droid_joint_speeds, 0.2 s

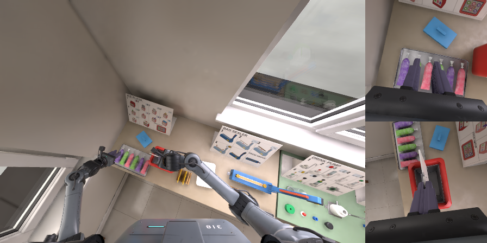R joints 1 5 -49 105 -43 -71 -156, 279 127 347, 16 43 -89, 94 -34 0, 2. L joints -24 24 26 82 -49 -22 -170, 322 468 208, 50 -18 -85, -34 -94 0, 26. Torso joints 716. Base. Head 0 69. Camera 216 0 1103, 36 0 -93, 0 -100 0

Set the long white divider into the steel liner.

[0.22, 0.16, -0.26, -0.13, 0.10, 0.23, 0.21, 1.00, 0.01, 0.00, -0.01, 0.00, 0.00, 0.00, 0.00, 0.73, 0.001, 0.000, 0.000, 0.00, 0.00, 0.00]
